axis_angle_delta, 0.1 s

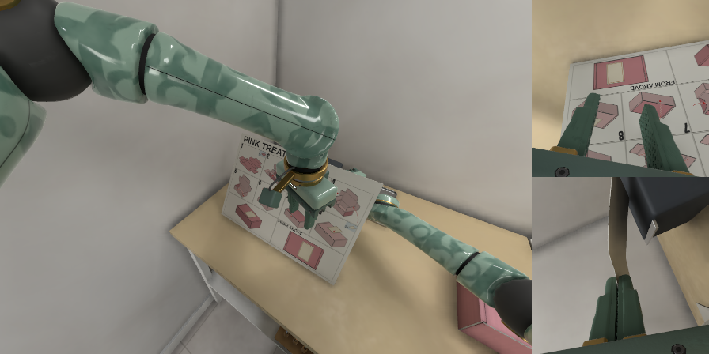R 702 -192 905, 85 52 -9, -17 10 -98, 0. L 423 -58 1015, 5 -8 -100, 82 57 0, 40. Base. Head 3 41. Camera 164 4 1347, 75 4 -66, 5 -100 0

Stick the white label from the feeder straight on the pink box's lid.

right position: -2.6 -2.5 2.6; rotation: -0.88 -0.47 0.00 1.1
left position: -0.1 0.0 0.0; rotation: 0.48 -0.87 0.06 0.1
base: 0.0 0.0 0.0
